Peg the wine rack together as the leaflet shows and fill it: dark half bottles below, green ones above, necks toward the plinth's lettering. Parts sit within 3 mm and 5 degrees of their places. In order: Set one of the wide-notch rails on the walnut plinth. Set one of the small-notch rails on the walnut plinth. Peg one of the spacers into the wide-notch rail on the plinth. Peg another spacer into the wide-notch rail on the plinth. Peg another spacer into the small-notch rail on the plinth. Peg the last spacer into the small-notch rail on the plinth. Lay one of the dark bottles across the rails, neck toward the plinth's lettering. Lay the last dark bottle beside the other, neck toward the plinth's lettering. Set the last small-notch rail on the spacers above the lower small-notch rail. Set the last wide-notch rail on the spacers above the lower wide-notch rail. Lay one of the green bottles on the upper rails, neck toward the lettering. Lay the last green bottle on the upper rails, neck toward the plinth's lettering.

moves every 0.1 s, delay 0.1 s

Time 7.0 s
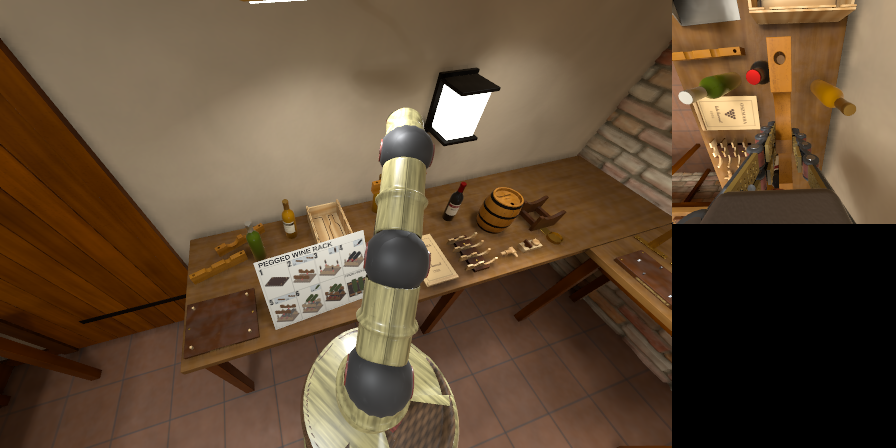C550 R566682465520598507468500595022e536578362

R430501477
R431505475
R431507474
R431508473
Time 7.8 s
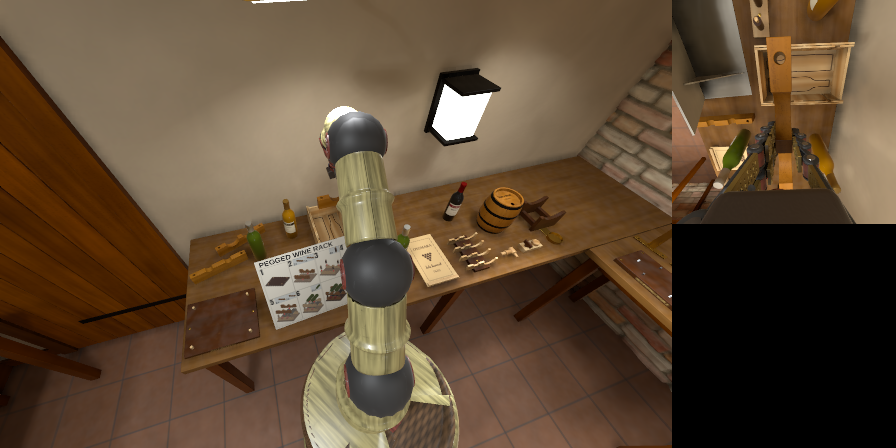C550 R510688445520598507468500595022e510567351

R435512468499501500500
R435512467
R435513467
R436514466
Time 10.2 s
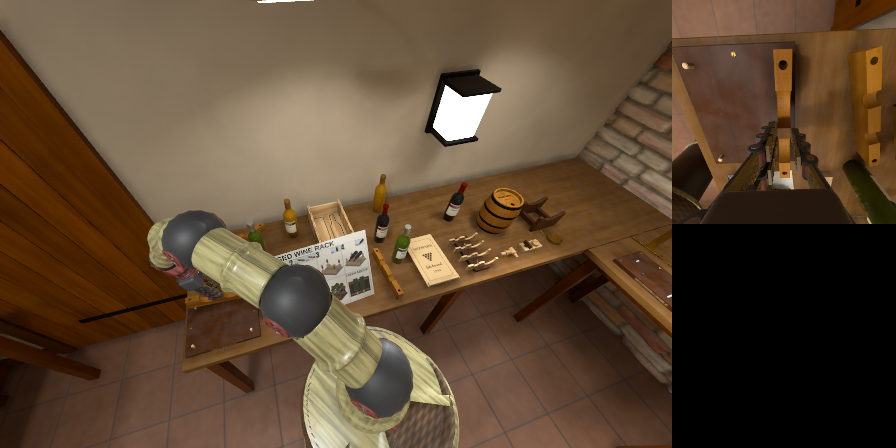C550 R386738365520598507470500595021e439599322

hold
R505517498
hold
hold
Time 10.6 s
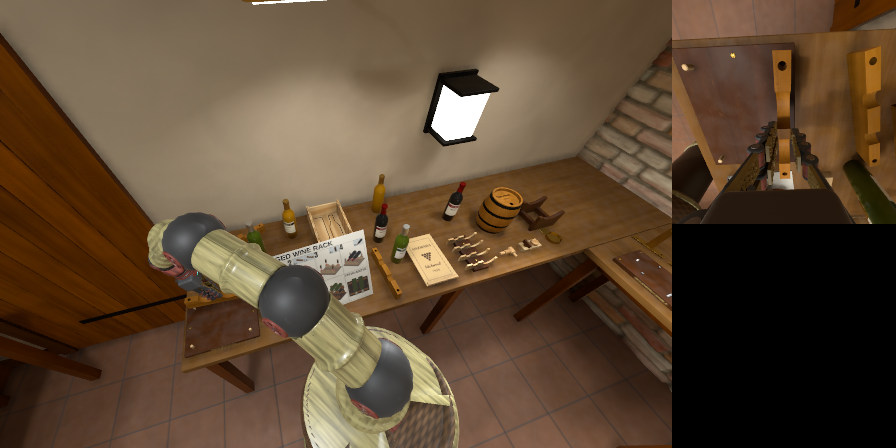C550 R383738365520598506471500596021e436601323

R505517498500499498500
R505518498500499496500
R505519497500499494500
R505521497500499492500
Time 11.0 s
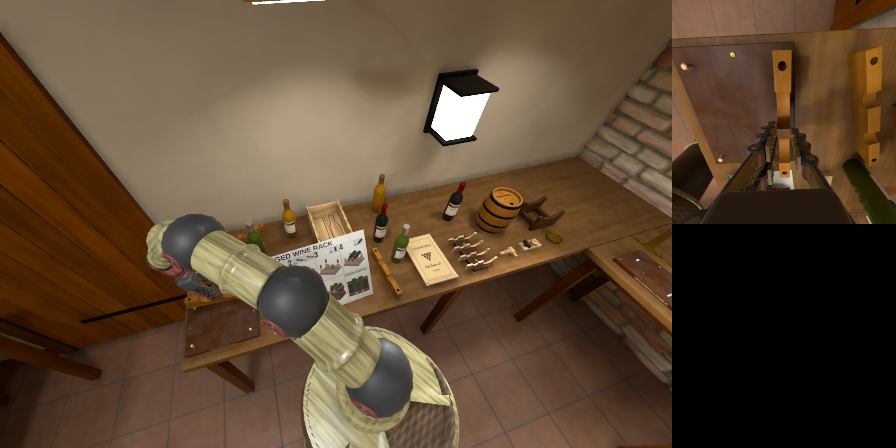C550 R383738366522597507471500596021e435602323

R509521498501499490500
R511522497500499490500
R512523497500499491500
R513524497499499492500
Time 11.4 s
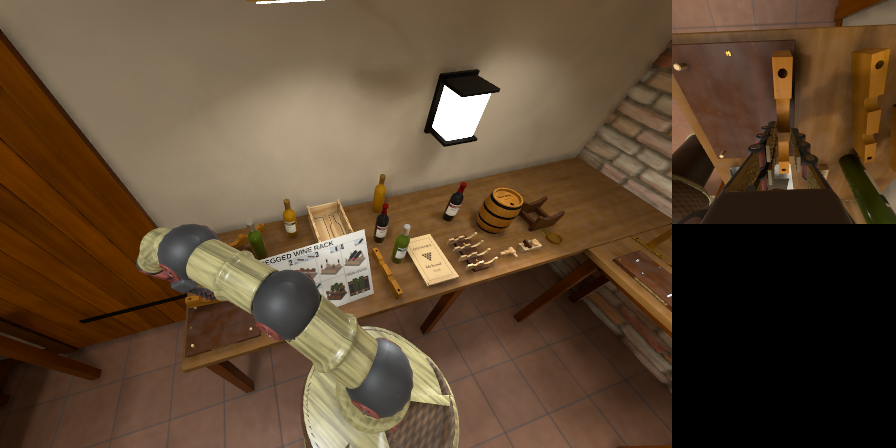C550 R382739366533594510470500595020e432608322

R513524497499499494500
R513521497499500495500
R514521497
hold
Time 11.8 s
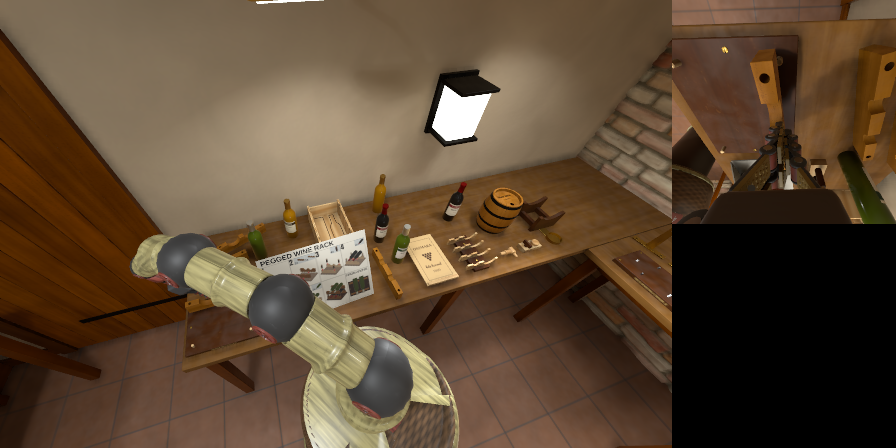C550 R383740365541591511469502595000e430614321

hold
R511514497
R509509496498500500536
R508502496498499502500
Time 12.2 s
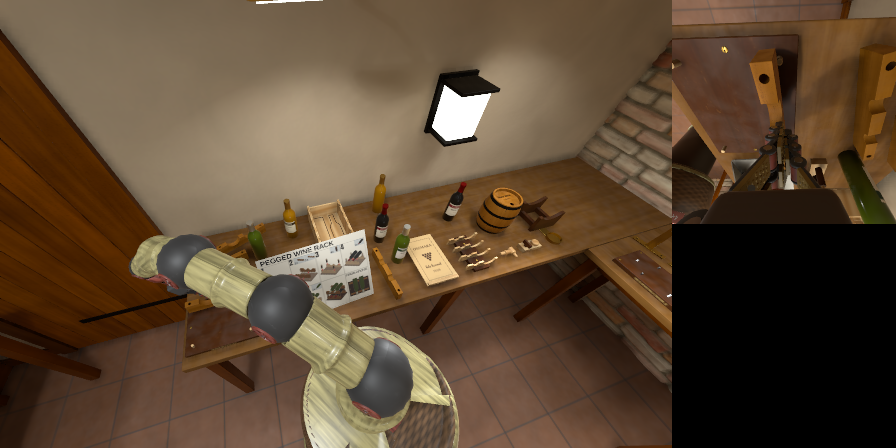C550 R382740365541591511469502595000e429614321

R509497495498499505500
R514494496497498510500
R519492498495498514500
R522492500495498516500
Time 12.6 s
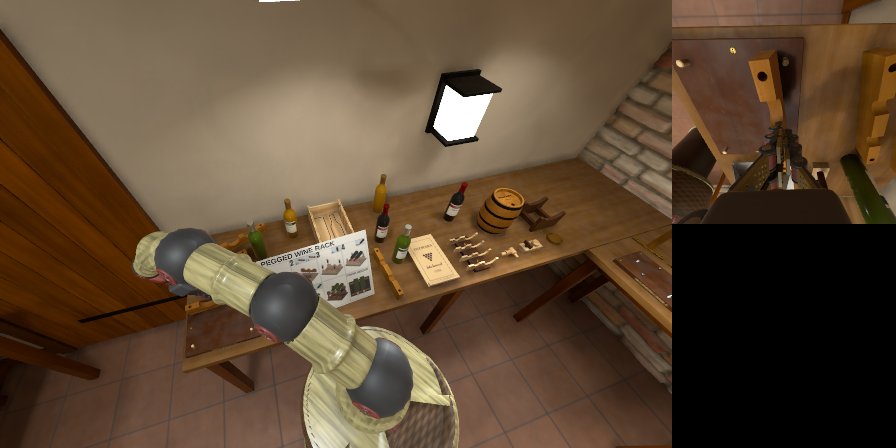C550 R385739362534593509467502594004e435606319

R522495501496498514500
R520498502497498508500
R511498502498499504500
R501498501499499502500
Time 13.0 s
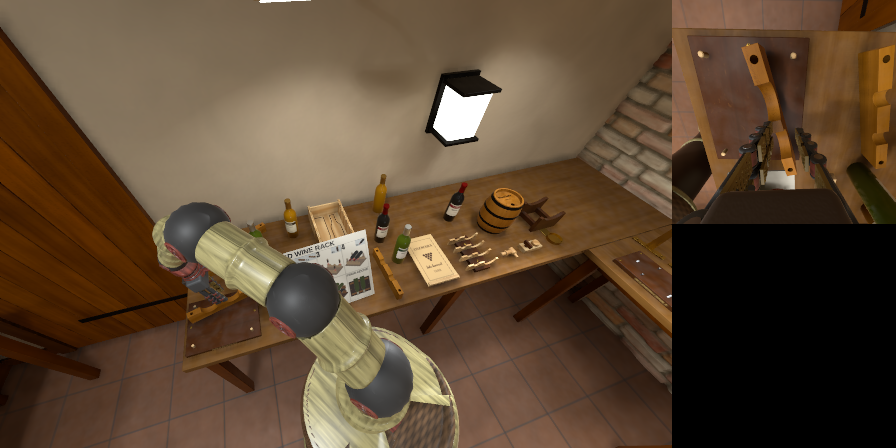C550 R391737362514599504464501593040e444593322

hold
hold
hold
R503497500
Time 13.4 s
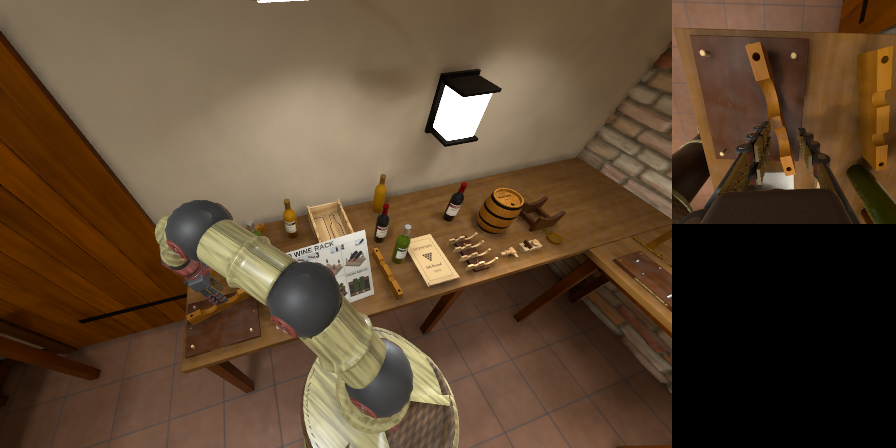C550 R391737362512599504463501593042e445592322

hold
R503498501
R503499501
R503499501
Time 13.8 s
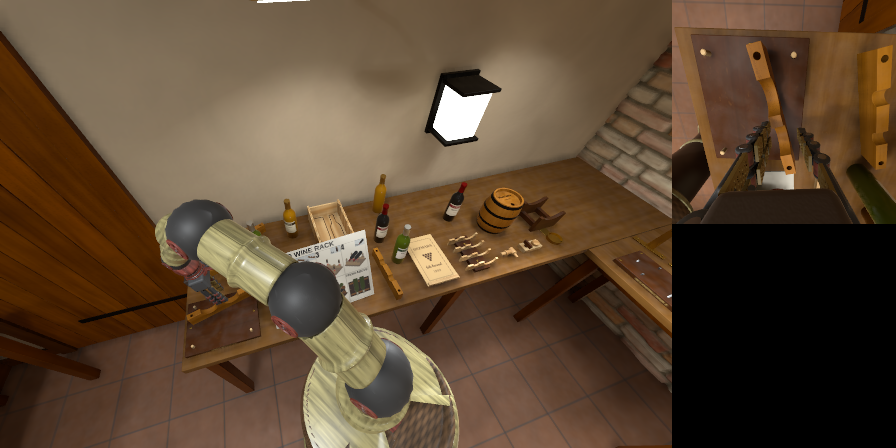C550 R391737362512599504464501593042e445592322

hold
hold
R501498499500499500500
R499499495502494498500
R497501490503489496500
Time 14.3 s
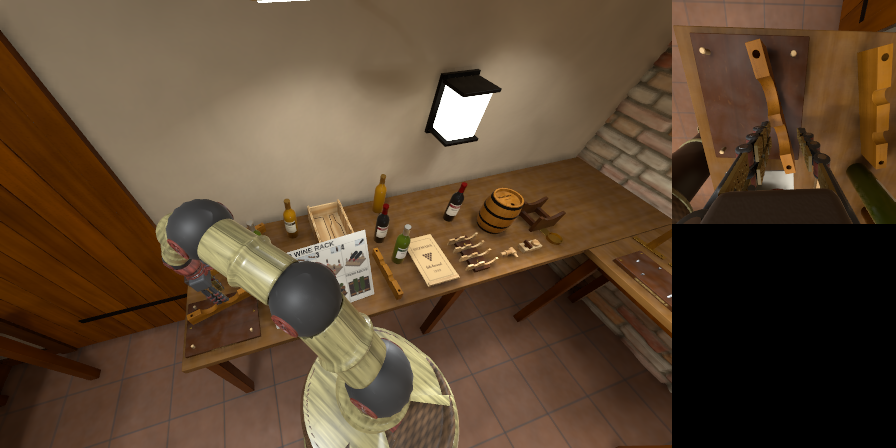C550 R392737362513599504463501593042e445592322

R496504488503487496500
R497508489503488496500
R499514494502493498500
R501519498501497499500
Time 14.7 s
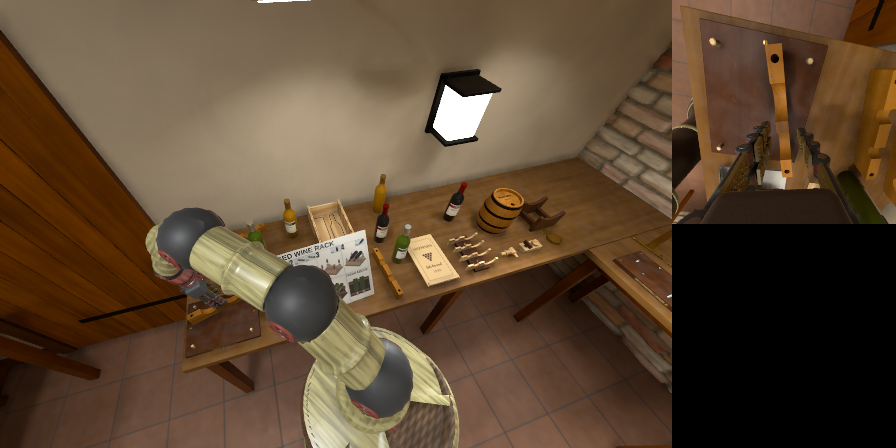C550 R390739358517598510448500586042e442594318

R502520501
R502519500500500500460
R501513499500500501460
R501507499500500501460
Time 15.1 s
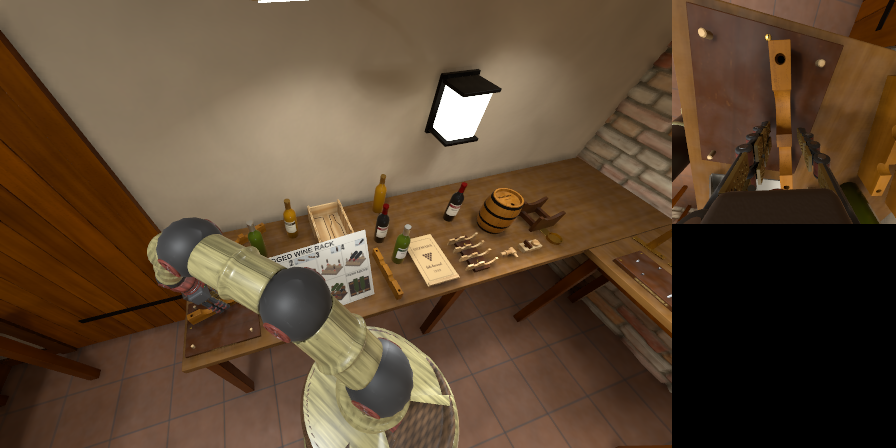C550 R390748358518598511446500584042e439600318

hold
R502499500
R502499500500500500461
hold
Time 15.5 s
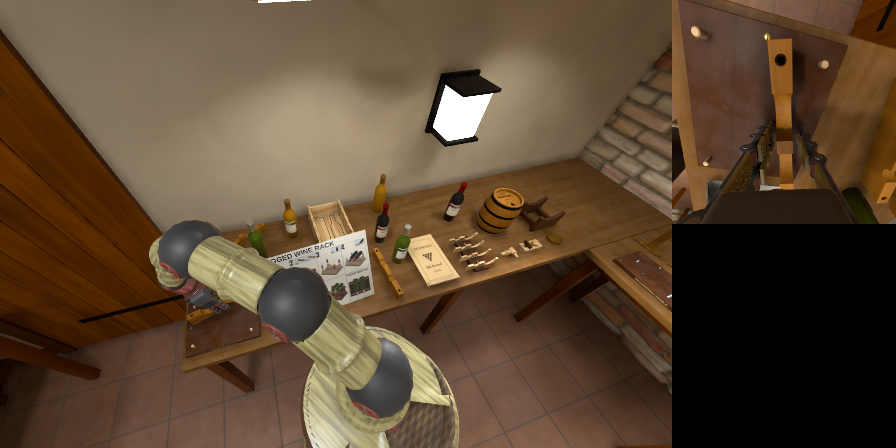C550 R390750358517598512446500584032e438602318

R501498500
hold
hold
hold
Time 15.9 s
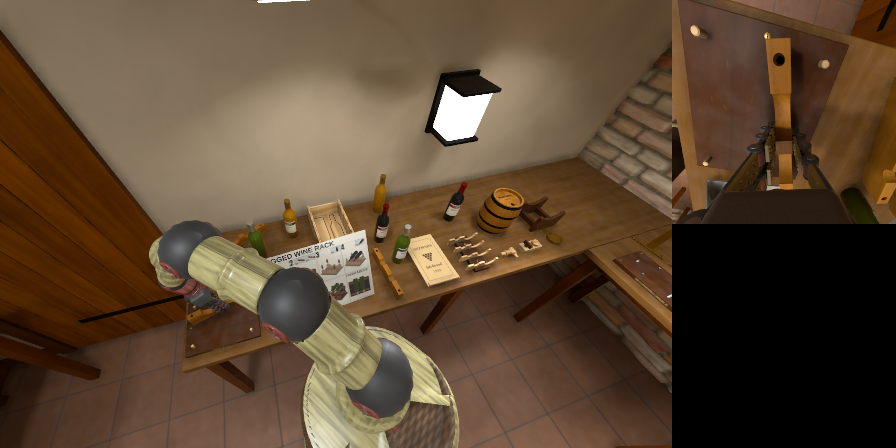C550 R390750357518598512446500584022e438602318

hold
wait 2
R501498501
hold
hold
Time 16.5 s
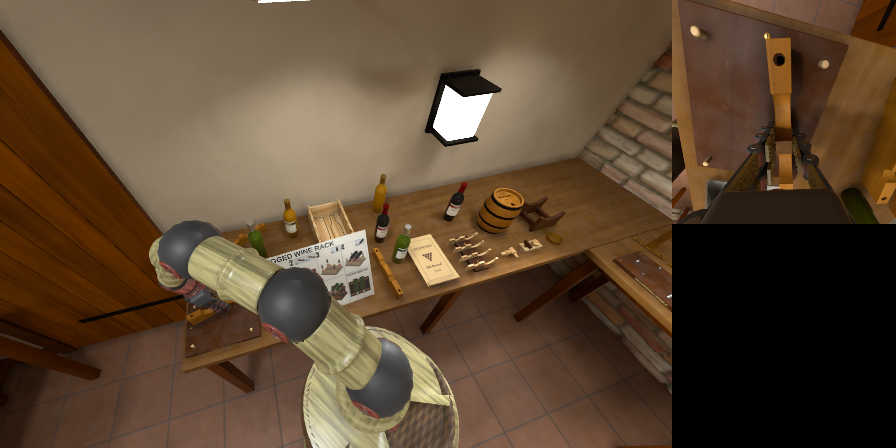C550 R390750358518598512446500584022e438602318

hold
R501495499
R501491500
R500487501500501500500
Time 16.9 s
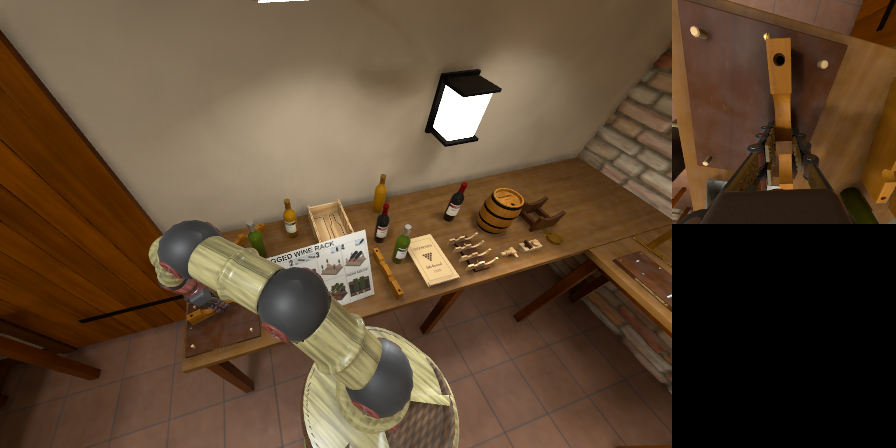C550 R390750357518598512446500584022e438602318

R500485502500503500500
R498486506500507500500
R496489510500512500500
R495493513500515500500
